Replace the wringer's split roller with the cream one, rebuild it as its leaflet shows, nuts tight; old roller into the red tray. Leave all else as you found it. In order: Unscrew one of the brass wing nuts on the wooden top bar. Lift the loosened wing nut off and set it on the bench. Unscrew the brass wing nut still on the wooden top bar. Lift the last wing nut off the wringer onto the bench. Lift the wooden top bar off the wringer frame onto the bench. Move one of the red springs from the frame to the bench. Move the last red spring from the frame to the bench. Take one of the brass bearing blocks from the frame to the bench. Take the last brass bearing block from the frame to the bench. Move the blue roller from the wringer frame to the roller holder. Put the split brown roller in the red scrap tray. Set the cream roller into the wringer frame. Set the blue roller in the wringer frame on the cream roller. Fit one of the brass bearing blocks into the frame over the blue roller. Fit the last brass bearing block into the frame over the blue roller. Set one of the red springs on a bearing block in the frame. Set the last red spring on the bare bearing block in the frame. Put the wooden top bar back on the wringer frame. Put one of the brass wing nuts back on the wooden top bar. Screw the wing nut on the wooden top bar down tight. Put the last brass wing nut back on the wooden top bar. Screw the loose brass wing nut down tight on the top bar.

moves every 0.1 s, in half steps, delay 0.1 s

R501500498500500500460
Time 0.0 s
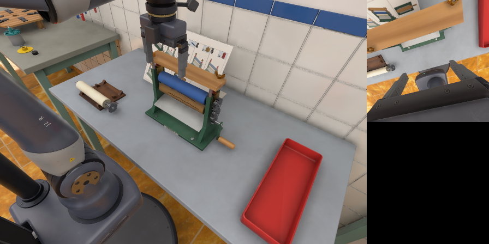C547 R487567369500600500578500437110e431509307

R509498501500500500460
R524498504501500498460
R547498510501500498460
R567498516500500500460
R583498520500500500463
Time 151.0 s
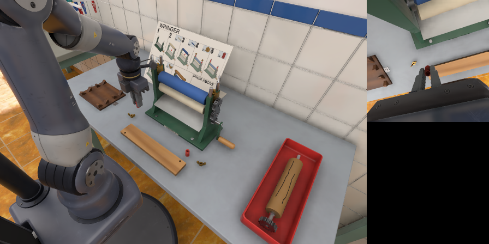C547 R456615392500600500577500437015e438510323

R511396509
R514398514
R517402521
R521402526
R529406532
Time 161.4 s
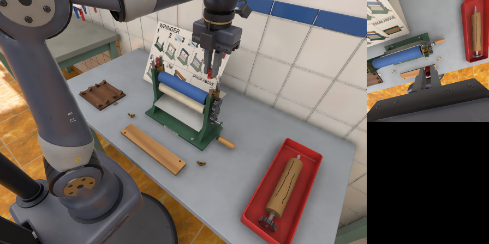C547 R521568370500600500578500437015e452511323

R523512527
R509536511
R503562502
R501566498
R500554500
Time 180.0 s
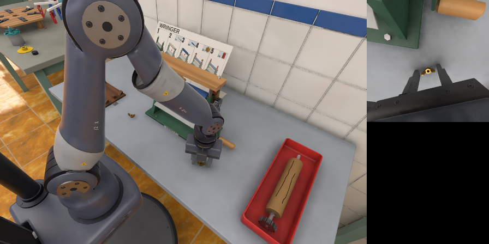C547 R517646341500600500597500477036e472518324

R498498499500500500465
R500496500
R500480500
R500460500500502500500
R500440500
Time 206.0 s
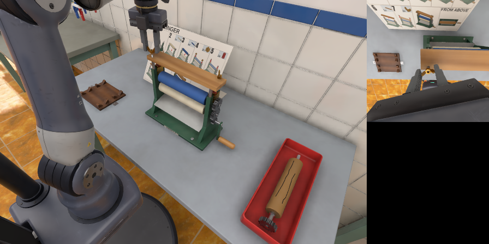C547 R472576411500600500593500464034e442512332

R501510498500504500500
R499506497502534501500
R499502497502566501500
R499500497500580500500
R499500497500582500500
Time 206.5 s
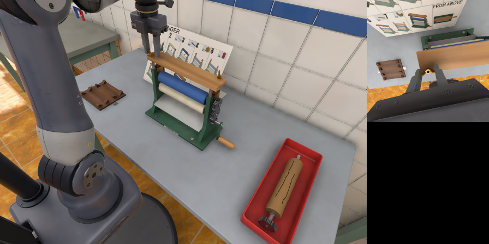C547 R472578411500600500577500436034e442512332

R499500497502584501500
R499500497502584501500
R498500499502584501500
R498500499502578501500
R498496499502548501500
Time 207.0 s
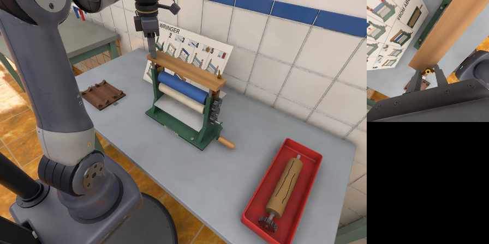C547 R472578411501600500510500400034e442512332

R498492499
R498492499502502501500
hold
hold
R499498497500500500500
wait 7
R499498497500500500511
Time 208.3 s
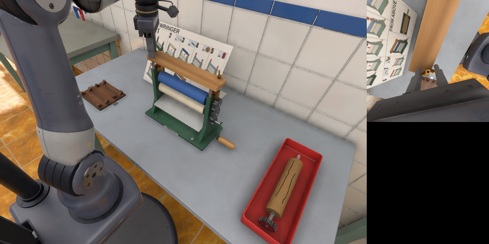C547 R472578411501600500495500400034e442512332

hold
hold
R501500498
R503500499
R513500499502500501500
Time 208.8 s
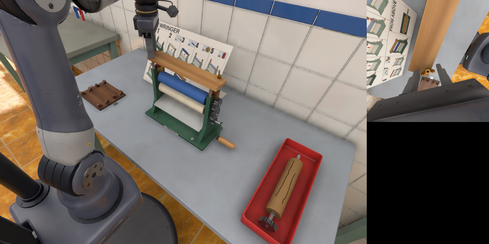C547 R472578410501600499495499400045e442512332

R522498500
R517498507
R503500514500496500500
R481500511500488500500
R462500506500480500500
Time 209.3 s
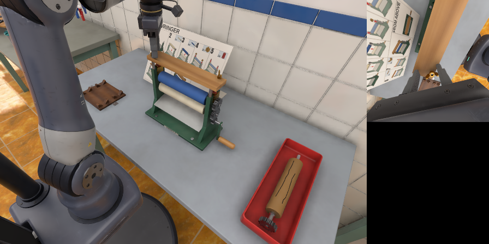C547 R474578413500600500499500400045e443512334

R455498506500476500500
R457498510500476500500
R469500520500476500500
R485500529500476500500
R502500530502476501500
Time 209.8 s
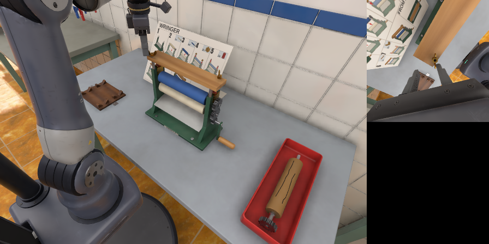C547 R465578417501600500522499402045e442513337

R517500526502476501500
R527500518500476500500
R532498510500476500500
R533498498500476500500
R528500483500476500500
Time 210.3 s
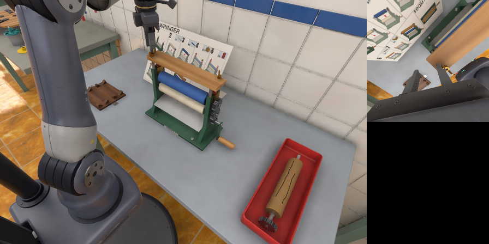C547 R471578422500600500543500410044e445515342

R520500470501476498500
R508498462501476498500
R491498460500474500500
R474498463500474500500
R465498467500476500500
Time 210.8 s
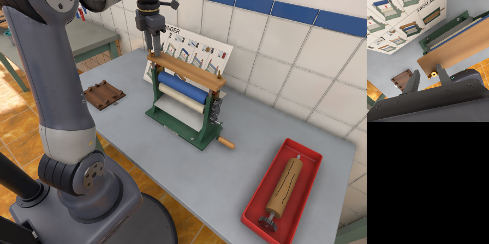C547 R471578413500600501563500423045e443512334

R462498474500476500500
R462500492500476500500
R466500508499476502500
R472500520499476502500
R484498528500476500500
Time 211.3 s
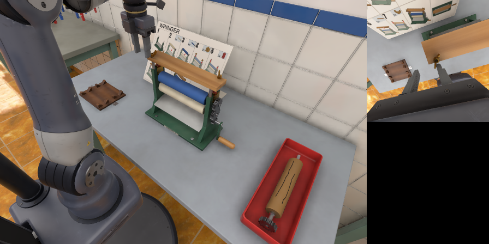C547 R462578412500600500579500439045e440511331

R500498529500476500500
R515500527500476500500
R525500524502476501500
R529500515502476501500
R531500497500476500500
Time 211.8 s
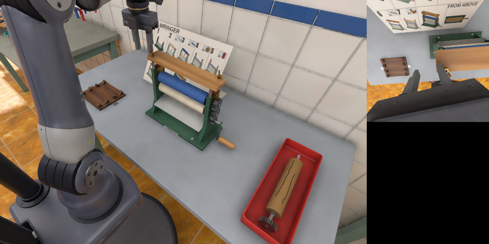C547 R465578419500600500591500459044e442513338

R531498482501476498500
R524498468501476498500
R509498458500476500500
R498500453500476500500
R491500453498476499500
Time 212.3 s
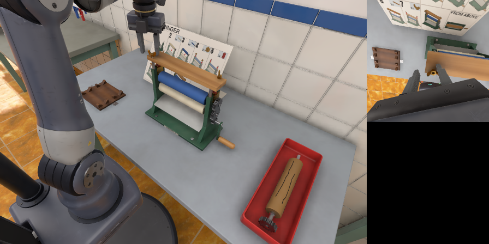C547 R470578411500600501598501481045e442512331

R481498461498476499500
R471498475500476500500
R465500491500476500500
R467500502500476500500
R476498518500476500500
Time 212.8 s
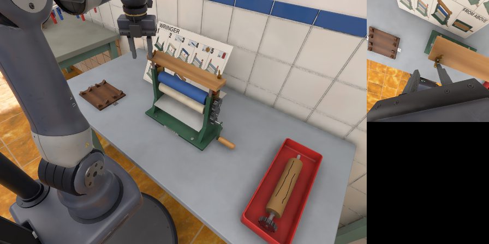C547 R463578406500600500600500504045e438510325

R488498528500476500500
R497500534499476502500
R505500532500476500500
R519500522500476500500
R532498510502476501500
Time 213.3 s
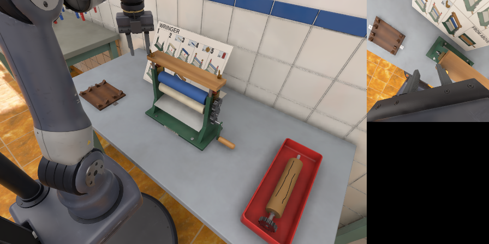C547 R462578413500600500596500526044e440512333

R537500496502476501500
R537500481501476498500
R530500467501476498500
R522498460500476500500
R513498456500476500500
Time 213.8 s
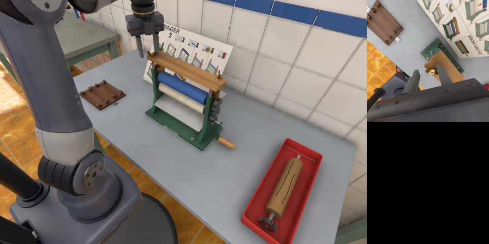C547 R470578408500600500588500548045e441511329

R502500458500476500500
R486500464498476499500
R476498474498478499500
R470498492500478500500
R470498509500476500500
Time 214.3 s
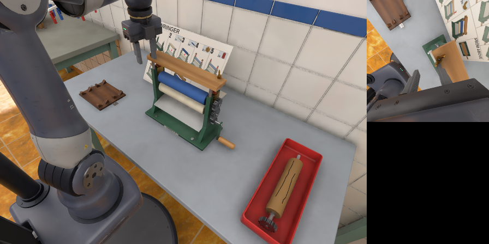C547 R467578401500600501575500566045e438510322

R473500518500476500500
R477500523500476500500
R491500528500474500500
R510500528500474500500
R524500526500476500500
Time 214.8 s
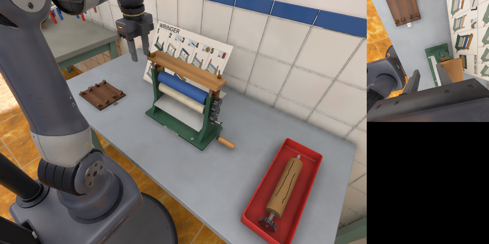C547 R463578407500600500557500582044e439510327

R534500518500476500500
R540500501502476501500
R543498486502476501500
R540498476500476500500
R534500477501478498500
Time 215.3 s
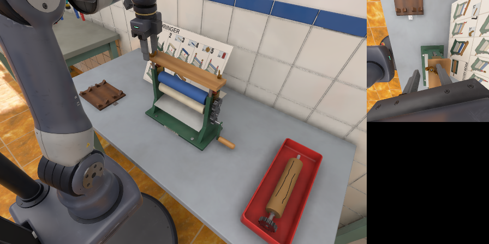C547 R473578407499600500537500593045e442511329

R516500494501488498500
R498498513
R484500523
R480500523
R488498511
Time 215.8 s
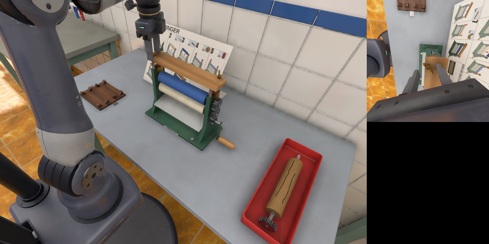C547 R473579410500600500532500595045e442512332

R496498502
hold
hold
R499500497500500500460
R499500497500500500460
R499498497500500500460
